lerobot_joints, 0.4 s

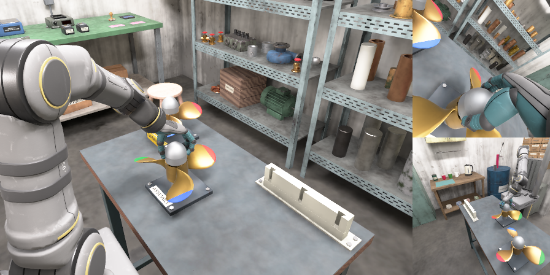R joints -49 3 -4 121 -45 43 87, 392 227 132, -1 1 -100, 98 -19 -1, 50, tips 16 9 105, 18 72 105, 3 72 105. Torso joints 544. Base. Camera 64 -340 589, 51 67 -53, 79 -61 -1
{"j1.pos": -49.1, "j2.pos": 2.8, "j3.pos": -3.6, "j4.pos": 120.9, "j5.pos": -45.1, "j6.pos": 43.4, "j7.pos": 86.7, "grip.pos": 63, "thumb_x.pos": 16.2, "thumb_y.pos": 8.8, "thumb_z.pos": 104.5, "index_x.pos": 18.2, "index_y.pos": 71.9, "index_z.pos": 105.1, "middle_x.pos": 3.3, "middle_y.pos": 71.9, "middle_z.pos": 104.9, "t1.pos": 544.5, "forward.pos": 0.0, "left.pos": 0.0, "turn_left.pos": 0.0}

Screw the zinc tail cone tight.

{"j1.pos": -56.1, "j2.pos": 24.4, "j3.pos": -10.0, "j4.pos": 92.8, "j5.pos": -28.3, "j6.pos": 83.4, "j7.pos": 126.4, "grip.pos": 45, "thumb_x.pos": 14.6, "thumb_y.pos": 30.0, "thumb_z.pos": 100.5, "index_x.pos": 17.2, "index_y.pos": 54.1, "index_z.pos": 103.1, "middle_x.pos": 3.4, "middle_y.pos": 60.8, "middle_z.pos": 103.2, "t1.pos": 544.5, "forward.pos": -0.1, "left.pos": 0.1, "turn_left.pos": 0.0}
